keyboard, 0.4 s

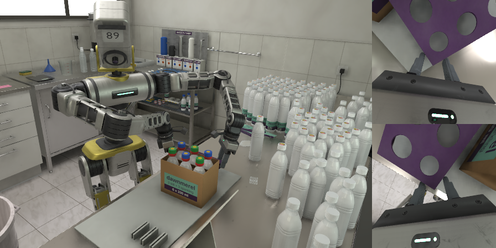R -40 632 1104, 25 97 4, 15 0 -99, 45. L 178 632 1089, -24 97 -4, -14 0 99, 45. Base. Camera 687, 1 38 92, 100 -3 0

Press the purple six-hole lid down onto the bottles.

R> r90 x1 L> r89 x1
